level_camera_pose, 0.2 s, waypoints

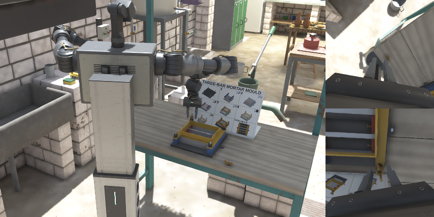R 192 980 1930, 0 100 0, -98 0 22, 39. L -372 859 1967, 0 100 0, 98 0 22, 20. Base. Camera 1933, 0 43 90, 100 -1 0
R548745733500600500402500522039 L407715742500600500598500522020 B500500500

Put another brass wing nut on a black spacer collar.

R548745732500600500402500521046 L407715742500600499598500521020
